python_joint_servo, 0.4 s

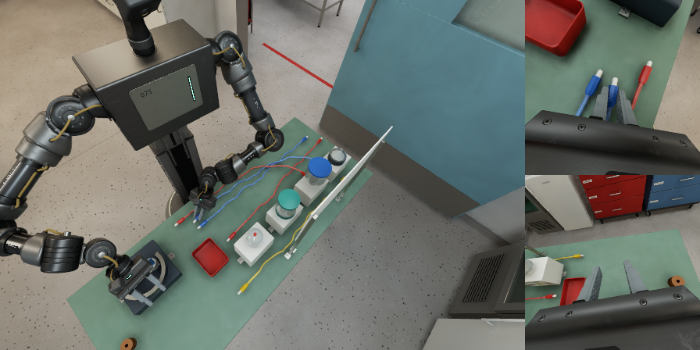R joints 33 67 -42 122 -44 -38 -83, 546 -364 238, 73 17 -67, 23 -97 0, 40. L joints 40 10 -93 102 -32 -51 -113, 323 -114 26, 20 -54 -82, -94 -34 0, 16. Torso joints 906. Base. Camera 767 -183 1077, -35 36 -87, 64 77 6
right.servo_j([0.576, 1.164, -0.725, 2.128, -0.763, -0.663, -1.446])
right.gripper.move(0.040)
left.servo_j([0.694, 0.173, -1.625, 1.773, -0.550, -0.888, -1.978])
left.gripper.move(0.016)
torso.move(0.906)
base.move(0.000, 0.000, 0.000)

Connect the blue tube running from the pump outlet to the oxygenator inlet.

right.servo_j([0.578, 1.163, -0.725, 2.130, -0.765, -0.665, -1.444])
left.servo_j([0.689, 0.309, -1.537, 2.005, -0.614, -1.071, -1.773])
left.gripper.move(0.000)
